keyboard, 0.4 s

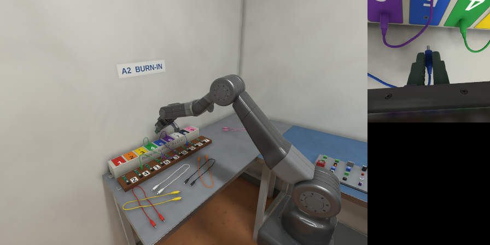R -197 449 952, -59 71 39, -56 -1 -83, 11. Base. Camera 1406, -3 39 92, 100 7 0

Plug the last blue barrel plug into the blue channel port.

> a8 f14 s3 x11
